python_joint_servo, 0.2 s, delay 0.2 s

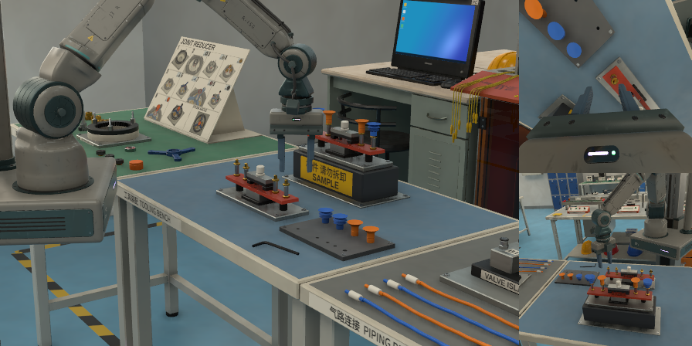R joints -32 39 -39 102 30 50 77, 569 32 112, -1 -1 -100, -99 13 1, 48. Torso joints 506. Base. Camera 357 -1750 591, 7 96 -27, 100 -8 0
arm.servo_j([-0.561, 0.673, -0.677, 1.784, 0.517, 0.879, 1.348])
arm.gripper.move(0.048)
torso.move(0.506)
base.move(0.000, 0.000, 0.000)

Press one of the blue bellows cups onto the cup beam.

arm.servo_j([-0.277, 0.791, -0.516, 1.586, 0.449, 0.895, 0.685])
